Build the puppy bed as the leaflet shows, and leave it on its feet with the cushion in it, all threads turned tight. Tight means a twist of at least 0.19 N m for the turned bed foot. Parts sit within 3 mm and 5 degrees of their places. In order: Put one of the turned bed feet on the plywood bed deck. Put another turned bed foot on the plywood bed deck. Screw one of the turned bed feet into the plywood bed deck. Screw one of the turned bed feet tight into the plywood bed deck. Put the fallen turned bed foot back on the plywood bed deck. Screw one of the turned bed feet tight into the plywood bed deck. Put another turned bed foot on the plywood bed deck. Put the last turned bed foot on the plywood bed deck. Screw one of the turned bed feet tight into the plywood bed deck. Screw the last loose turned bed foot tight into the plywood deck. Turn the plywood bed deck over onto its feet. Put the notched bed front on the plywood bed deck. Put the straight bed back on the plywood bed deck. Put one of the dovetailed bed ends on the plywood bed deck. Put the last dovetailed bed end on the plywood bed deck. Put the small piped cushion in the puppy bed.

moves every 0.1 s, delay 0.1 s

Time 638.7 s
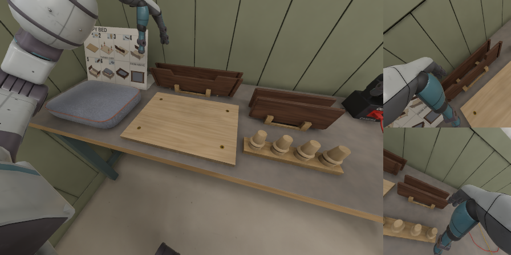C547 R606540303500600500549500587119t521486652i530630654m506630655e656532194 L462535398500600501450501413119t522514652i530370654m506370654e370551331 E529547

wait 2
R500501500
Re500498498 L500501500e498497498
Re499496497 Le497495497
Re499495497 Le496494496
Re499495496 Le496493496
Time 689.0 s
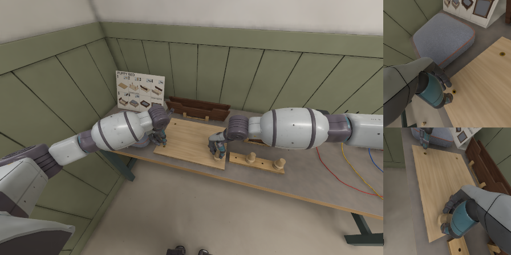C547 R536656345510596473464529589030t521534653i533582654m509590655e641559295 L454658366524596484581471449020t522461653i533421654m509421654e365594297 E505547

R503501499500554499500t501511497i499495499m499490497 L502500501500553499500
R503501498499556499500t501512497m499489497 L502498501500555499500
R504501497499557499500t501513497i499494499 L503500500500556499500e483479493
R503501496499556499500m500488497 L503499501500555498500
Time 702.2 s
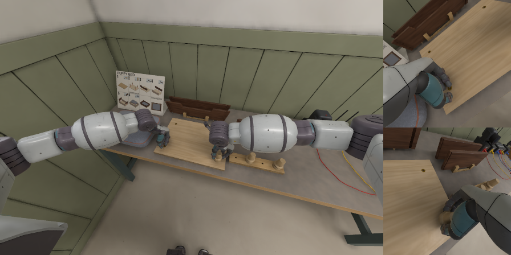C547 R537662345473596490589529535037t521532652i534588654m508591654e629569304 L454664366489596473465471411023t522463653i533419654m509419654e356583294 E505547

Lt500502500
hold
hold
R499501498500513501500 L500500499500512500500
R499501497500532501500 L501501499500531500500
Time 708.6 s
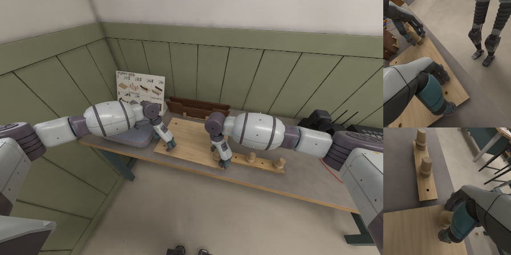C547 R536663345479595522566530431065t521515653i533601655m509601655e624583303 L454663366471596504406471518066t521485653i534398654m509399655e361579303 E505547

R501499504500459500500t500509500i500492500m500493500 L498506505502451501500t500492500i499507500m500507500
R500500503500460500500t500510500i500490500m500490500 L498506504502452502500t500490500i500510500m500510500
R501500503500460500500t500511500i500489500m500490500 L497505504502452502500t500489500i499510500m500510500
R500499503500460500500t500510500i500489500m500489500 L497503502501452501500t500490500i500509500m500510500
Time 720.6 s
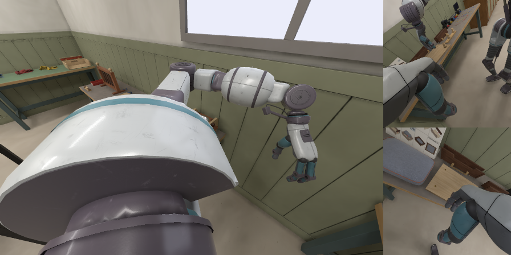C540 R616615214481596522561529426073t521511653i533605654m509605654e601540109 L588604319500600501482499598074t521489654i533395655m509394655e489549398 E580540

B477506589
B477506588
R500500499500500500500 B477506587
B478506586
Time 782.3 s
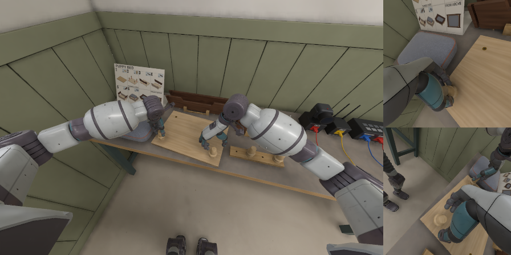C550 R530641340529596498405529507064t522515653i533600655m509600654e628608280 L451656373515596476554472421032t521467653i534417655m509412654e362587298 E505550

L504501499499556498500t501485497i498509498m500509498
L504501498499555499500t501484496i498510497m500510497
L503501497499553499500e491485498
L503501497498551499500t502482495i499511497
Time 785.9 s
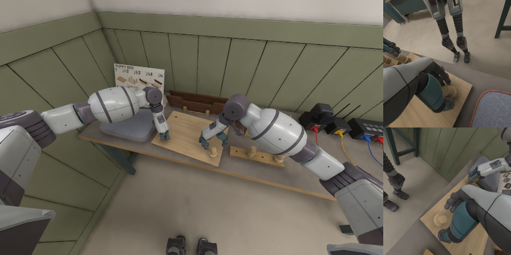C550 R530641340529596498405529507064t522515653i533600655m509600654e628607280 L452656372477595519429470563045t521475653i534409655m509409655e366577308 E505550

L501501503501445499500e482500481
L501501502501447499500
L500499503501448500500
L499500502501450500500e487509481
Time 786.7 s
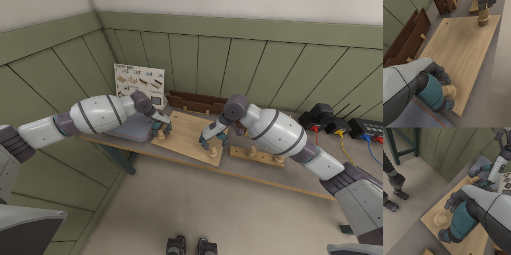C550 R530641340529596498405529507064t522515653i533600655m509600654e628608280 L452656372478595479431470435045t521475653i534409655m509409655e357581296 E505550

L498500501501450500500
L497500501501449501500
L497500500501447501500
L498500499501446501500
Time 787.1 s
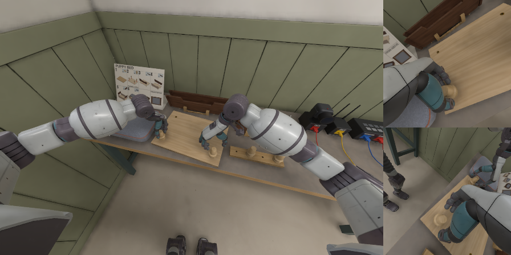C550 R530641340529596498405529507064t522515653i533600655m509600654e628608280 L451656372498595470490470405045t521475653i534409655m509409655e358586294 E505550

L498500499501446502500e514516506
L498500499501448502500t500499500i500502500
L498500499501447502500t500496500i500505500e518513512
L498501497500444501500t500492500i500508500
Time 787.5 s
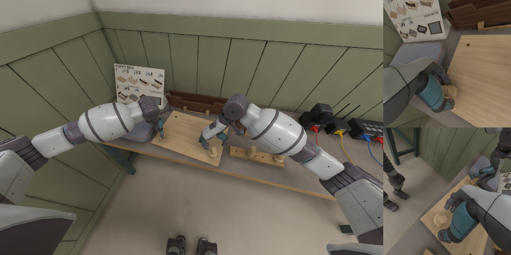C550 R530641341529596498405529507064t522515653i533600655m509600654e628608281 L451656372519595477558470424044t521474653i534411655m509409655e364593296 E505550

L498500497500442501500t500490500i500501500e525521512
L499501496499442502500t500496499i499504499m500504499
L500501497499456502500t501497499i499504499m500505499e523519508
Lt501495498i499506499m500507499e511505506
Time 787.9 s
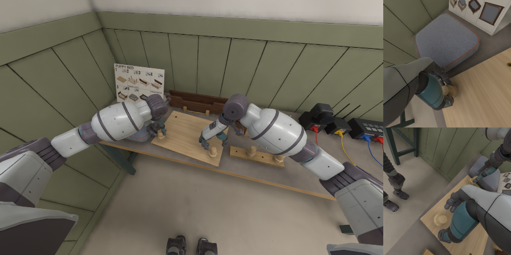C550 R530641340529596498405529507064t522515653i533600655m509600654e628608280 L451656372530595497595470489035t521467653i534415655m509410654e373601299 E505550

Le501494506
Lt501494499e498491505
L501500501499516500500t501492499i500505499
L502500502499540499500t501491498e481478498
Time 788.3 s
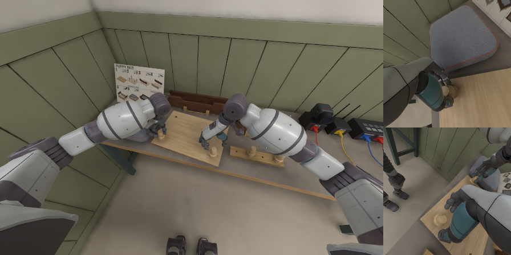C550 R530641340529596498405529507064t522515653i533600655m509600654e628608281 L451656372529596499596471497033t521468653i534416655m509412655e372598301 E505550

L502501503500555499500t501490498i499507499m500507498
L503501502500556499500t501490498
L503501501500553499500t501489498m500508498
L504501501499554498500t501488497i499508498
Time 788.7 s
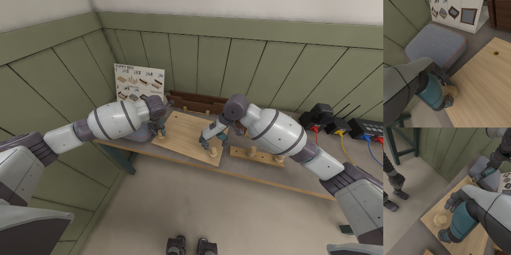C550 R530641340529596498405529507064t522515653i533600655m509600654e628608281 L451656372520596480570472435033t521467653i534416655m509412655e364589299 E505550

L504501500499556498500t501487497i499509498
L504501499499555498500t501486496m500509497
L504501498499554498500t502485496
L504501498498552498500
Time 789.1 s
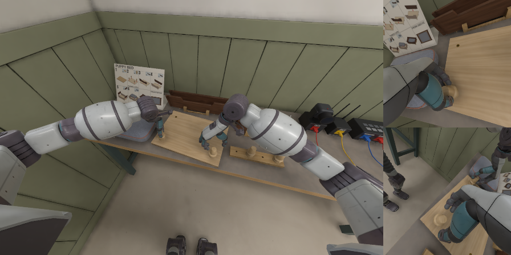C550 R530641340529596498405529507064t522515653i533600655m509600654e628608280 L451656372497596472495472404033t521467653i534416655m509412655e358583295 E505550

L504501498498550498500t502483496i499510497m500510497e495487500
L503501497498549499500e498488504
L502501496498549499500t502481495i499511497m500511497
L502501496498548499500t502480494
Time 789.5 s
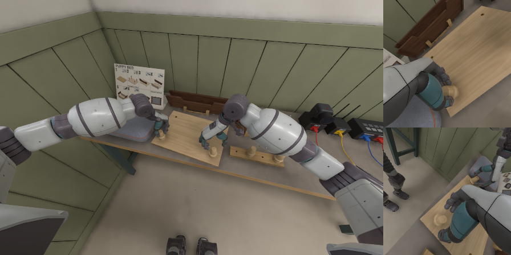C550 R530641341529596498405529507064t522515653i533600655m509600654e628608280 L452656373481596479441471425033t521467653i534417655m509412655e356578296 E505550

L501501496498548500500t502479494i498512497m500512496
L501501496498548500500t503478494
L500501496498549501500t503477494
L500501496498550501500t503476493i498513497m500513496e515498518
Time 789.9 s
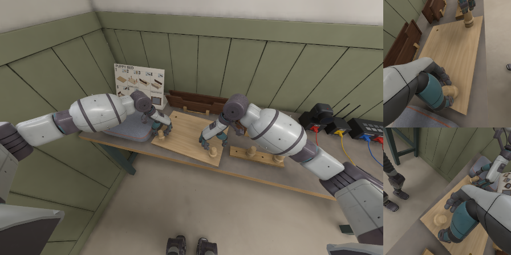C550 R530641340529596498405529507064t522515653i533600655m509600654e628608280 L452656372472596495406472479032t521467653i534417655m509413655e359578300 E505550

L499501496498553502500e517497520
L498501497499555502500t503474492i498514496m500514495e519498521
L497501497499558502500
L497501498499560502500t503472491
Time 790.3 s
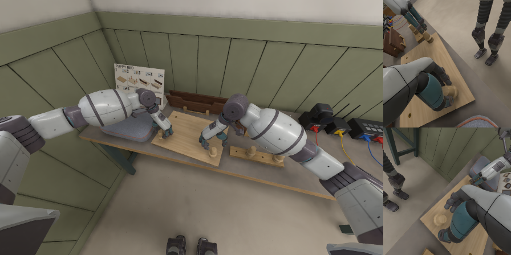C550 R530642341529596498405529507064t522515653i533600655m509600654e628608280 L452656372476596516418472549032t521467653i534417655m509413655e365577307 E505550

L497501499500562502500e519496520
L496501499500562502500t504470491i498515496m500515495
L496501500501563502500
L496501501501563501500t502481495i499509497m500509497e510489513
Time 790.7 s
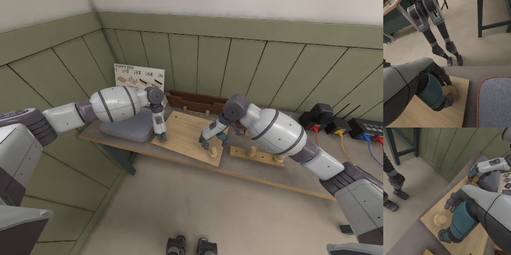C550 R530641340529596498405529507064t522515653i533600655m509600654e628608280 L452656371497596528486472595032t521467653i534417655m509413655e371576314 E505550

L497501502501563501500t500497499i500502499m500502499e506486511
L498501503501554501500t499500500i500499500m500499500
L499501502501531501500t499501500
Lt499501500i500499500m500498500
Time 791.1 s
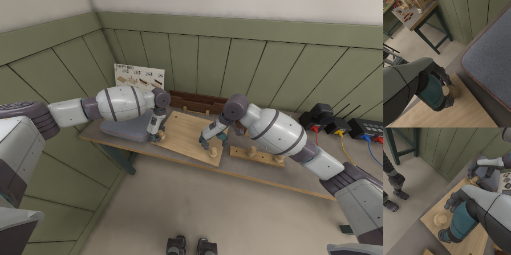C550 R530641340529596498405529507064t522515653i533600655m509600654e628608281 L451656371519596521560472575034t522469653i534416655m509412655e373571317 E505550

Li500499500
Lt499504500i500495500m500495500
L500500501501498500500t500502500i499496500m500499500
R499500500500498500500 L501500500501481500500t500504500i499493500m500497500
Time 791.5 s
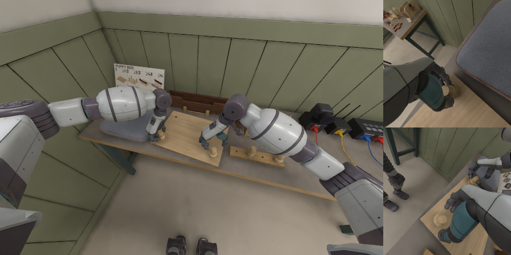C550 R530641340529596498405529507064t522515653i533600655m509600654e628608280 L451656371519596522561471574040t521471653i534413655m509409655e373571317 E505550

R498500501500496500500 L502500499501460500500t500507500i500492500m500495500
R497500501500495500500 L502501499500446500500t500510500i500492500m500491500e498510494
R497502501500495500500 L502501500500443500500t500511500i500492500m500491500
R498511500500495500500 L502503501500442500500i500495500
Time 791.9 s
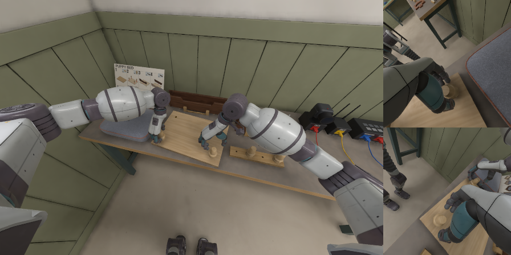C550 R529641341529596500404529502064t522515653i533600655m509600654e627607282 L451656372503596529511471595056t521479653i534403655m509402655e372575314 E505550

R500524499499495500500 L503508500500442500500m500499500e490509487
R500532499500495500500 L503510500500442500500e487508485
R500533500500495500500 L503509502501442500500e485506483
R500534499500495500500 L501510502501442499500e483506481
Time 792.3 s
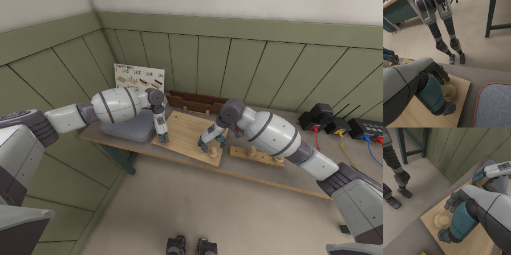C550 R529651341529596502404529495064t522515653i533600655m509600654e626611280 L452659372480596522438470573065t521485653i534400655m509399655e368579309 E505550

R500532500500495500500 L501509503501443499500e482504480
R500522499500496500500 L500506502501445499500
R500510499500496500500 L500503502501448499500
R500501500501496500500 L499500503502450500500
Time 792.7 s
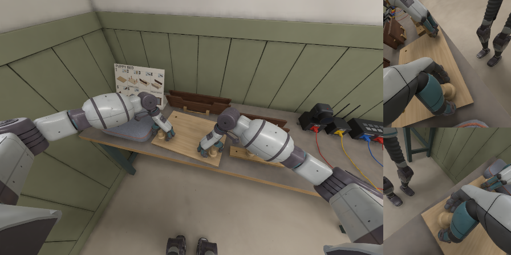C550 R529662341529596503405529489064t522515653i533600655m509600654e625613278 L452662372470595501405470506065t521485653i534400655m509399655e362580302 E505550

R500500500500496500500 L500501503502451500500e488509481
R500500500500496500500 L499501503502451500500
R500500500500496500500 L499501501501452500500
R500500500500495500500 L497500502501452500500
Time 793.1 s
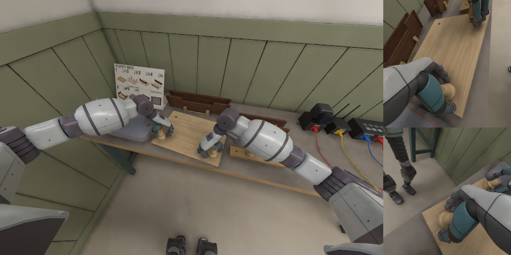C550 R529662341529596505406529483064t522515653i533600655m509600654e625613279 L452662372476595482423470443065t521485653i534400655m509399655e358583296 E505550

R500500500500495500500 L497501502501451501500
R500500500500496500500 L497501502502450501500
R500500500500496500500 L498501500501449501500
R500500500500496500500 L497500500501448501500
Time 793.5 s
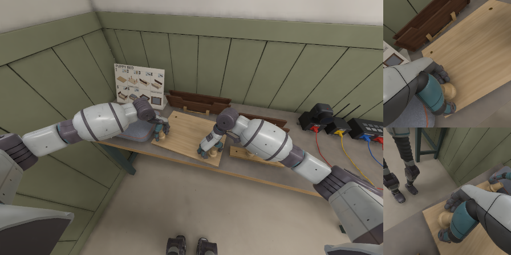C550 R529662341528596507407529477064t522515653i533600655m509600654e625612279 L452662372494596471478470407065t521485653i534400655m509399655e358588293 E505550

R500500500500495500500t500504500i500497500m500497500 L497500500501446502500t500496500i500503500m500503500
R500500500500495500500t500507500i500494500m500494500 L497501499501444502500t500493500i500507500m500507500e517520506
R501500500500495500500t500510500i500491500m500491500 L498500499500443502500t500490500i500510500m500509500
R501500500500495500500t500511500i500490500m500490500 L498500498500442502500t500489500i500510500m500510500
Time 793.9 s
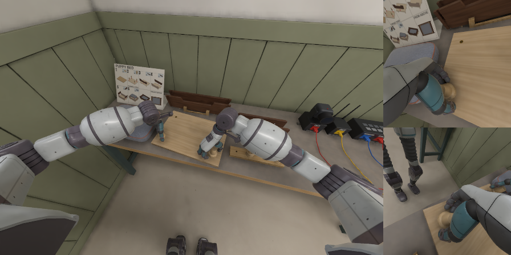C550 R529662341528596509409529471055t522520653i533596655m509596654e625612280 L451662372516595475550470419055t521480653i534405655m509404655e364596294 E505550

R500500500500495500500t500510500i500489500m500489500 L499500497500442502500t500490500i500510500m500511500e527526508
R499501499500495500500t500509500i500495500m500495500 L499501496500442502500t500491500i500502500m500506500
R500501499500496500500t500502499i500498499m500499499 L500500497500451502500t501492498i499506498m500505498e526523506
Rt500517496i499492498m500493497 L501501498499473501500t503478494i498512497m499511495e515510506
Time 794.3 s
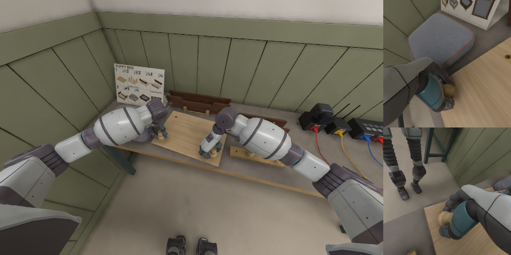C550 R529662341527596511411529465041t522526654i533588655m509587655e624611281 L451662372530595495593470481042t521473654i534411655m509411656e374607296 E505550

R500501500499500500500t502531491i499485496m500487495 Lt504465489i498519495m499518493e503497507
R499500500499501500500t503537488i498482495m499483494 L501500500499501501500t504465488e498491506
R499500500500502500500i498482495 L501500500500509501500t505463488i497521495m499520493e494488505
R500500500500503500500t503538488i498481495m499482494 L501500501500528500500
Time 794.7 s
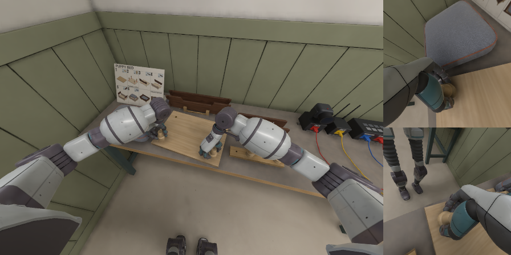C550 R529662341527596511411529465038t522528653i534586654m508587654e624611281 L451662372528596498595471491039t521471653i534412655m508411655e374604298 E505550

R499501500500504500500 L501501502499545499500
L501501503499552499500e476475495
L502501502499553499500e478480492
R500501501 L503501502499552499500
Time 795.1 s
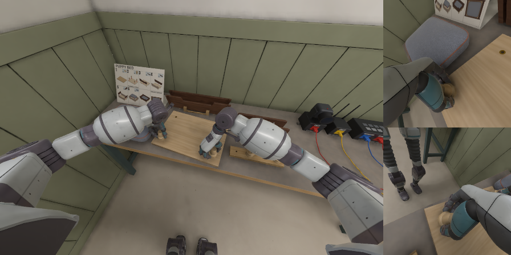C550 R529662341528596510410530468037t520528653i535585654m508587654e624611281 L451662373522596482575472440039t522471653i533412655m508412655e366595297 E505550

L503501501499551499500
L503501501499552498500
L503501500499553498500
L503501499499553498500t502464488
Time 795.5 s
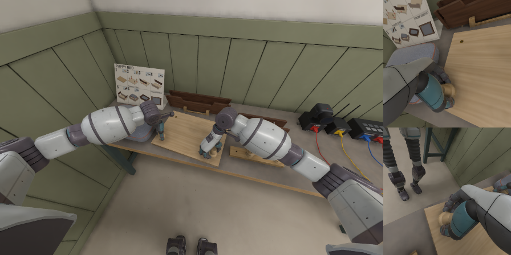C550 R529662341528596510410530468037t521528653i535585654m508587654e624611281 L451662373503596471516471406039t522471653i533412655m508412655e360589294 E505550

L503501499499552499500e491483500
L503501498498551499500
Rt506538487m500481493 L502501498498546499500
L501501499499529499500
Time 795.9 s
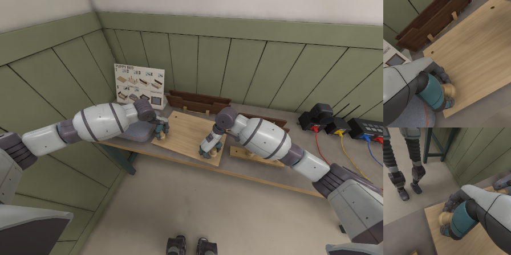C550 R529662341528596510410530468036t521529653i535585654m508587654e624611281 L452662373483596476449471419039t521471653i533413655m508412655e357584295 E505550

L500501499499512499500
hold
hold
R499501501500509501500 L501501499499519501500
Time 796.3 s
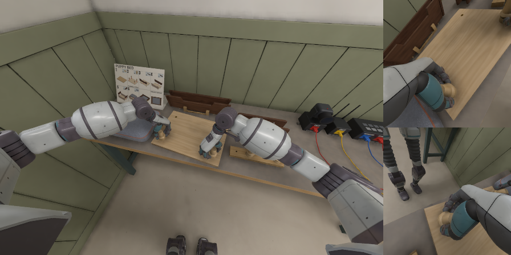C550 R529662341528596510410530468036t521529653i535585654m508587655e624611281 L452662372481596480435472430039t521471653i533413655m508412655e357583295 E505550

R499501502500518501500 L501501498499538501500
R499501502500523500500 L501501497498548501500
R500502503501524500500t510537487i496483495 L501501497498548500500
R500502504501525500500t513535489i496485496 L500501497498549500500e512497517
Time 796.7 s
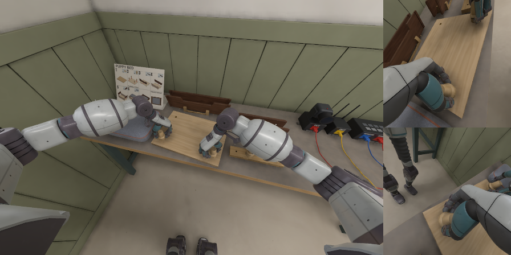C550 R529662341530596502405530489035t515529652i535583654m509588655e625613278 L452662372472596492409471470039t521471653i533413655m507412655e360582299 E505550

R500502503501526500500 L500501497499551501500
R501502503501527500500t517533490i497486496m499482494 L499501497499553501500
R501502502501528500500m499484494 L499501497499555501500
R501502500501528499500t520531491i497486496 L498501498499553501500e518497519
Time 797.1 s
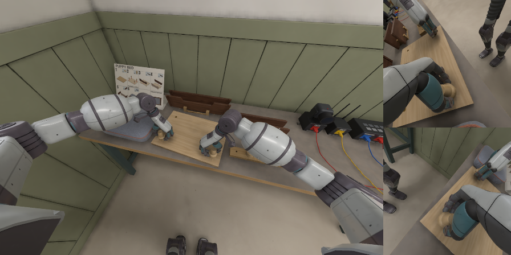C550 R529661341527596492408529526034t512530652i535584654m509585654e626616273 L452662371476596515417472547039t521472653i533413655m508413654e365582305 E505550

R501502498501519499500t521529492m499487495 L499501499499535501500
R501502498t523528492i496486496 L499500500500514502500
R500502497500503499500m500490497 Lt500463487m501518493
Rt520530491i496482495 L499501500500500501500
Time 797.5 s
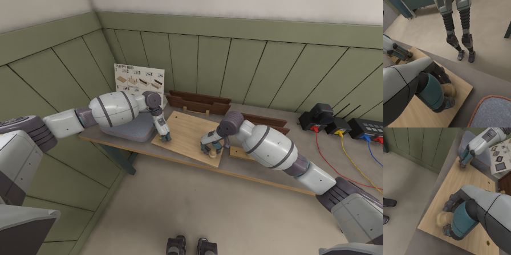C550 R529661342526596488413529540032t516531652i534586654m508581653e626617271 L452662371481596521435471570039t523472653i533413655m507413654e368581308 E505550

Rt519532490i496481495m500491497
hold
L499500500500504501500
Rt518532490 L499500499500520501500
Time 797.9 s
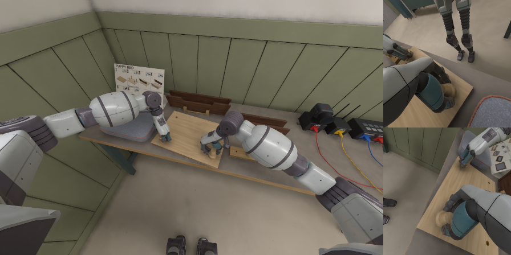C550 R529661342526596488413529540032t518531652i533587655m508580653e626617271 L452662372481596521436472571039t522472653i533413655m508413654e369581309 E505550

L498501499501534501500
L498500499501528501500
Rt519531490m500493498 L499500500500513501500
Lt497463488i498521494m500517494
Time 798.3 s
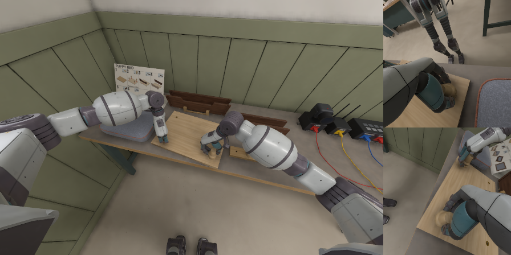C550 R529661342526596488413529540032t519531652i533587655m508579652e626617271 L452662371489596527462471588039t524472653i533413655m508413654e371581311 E505550

hold
Rt514528491m500501500
Rt512524492i499482495m500500499
R500503497t510523494i499484496
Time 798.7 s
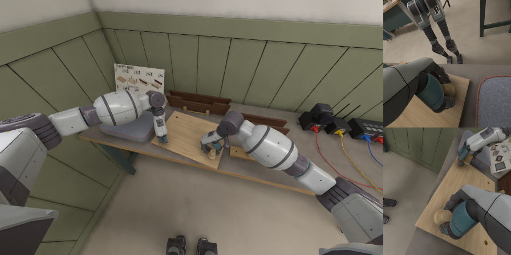C550 R529661342526596488413529540029t525532652i532588655m508575651e626617271 L452662372489596526462472588039t524472653i533413655m508413654e371581311 E505550

Rt510522494i499483496 Lt496463487
Rt506513497i499489498 L500501500501504501500
Rt501502500i500498500m500501501 L500501500501510501500
Rt500499500i499500500 L499500500500515501500t496477494i499513497m501510497
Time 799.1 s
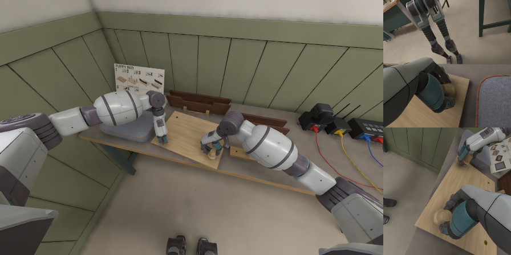C550 R529661342526596488413529541029t524531653i532589655m508574650e626617271 L452662372490596527467471590038t525472653i533413655m508414654e371580311 E505550

Ri500501500m500502501 L499500500500516501500t498496500i500502500m501501500e504495505
Rt502499500m500502500 L499501500500513501500t498500500i500499500m500499500
R501501499500500500500i500501500m500502500 L499501500501508501500t497500500m500498500
R500501498500497500500t502497500i500503500m500504500 L499501500t498500500i500500499m500498500
